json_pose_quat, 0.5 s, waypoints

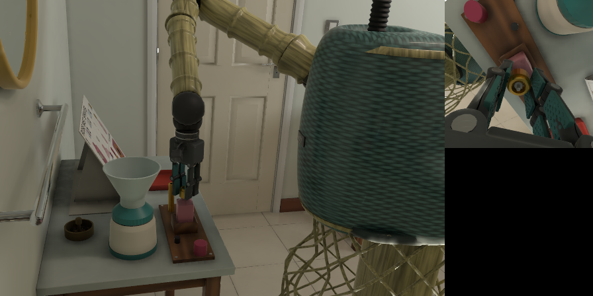R 492 -56 136, 0 0 -100, 78 -62 0, 30. Camera 527 1056 678, -11 -93 -35, -99 9 6
{"arm": {"position": [0.492, -0.056, 0.136], "rotation": [0.001, 0.900, 0.436, -0.002], "gripper": 0.030}}

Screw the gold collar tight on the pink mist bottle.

{"arm": {"position": [0.492, -0.056, 0.135], "rotation": [0.004, 0.999, -0.046, -0.001], "gripper": 0.017}}
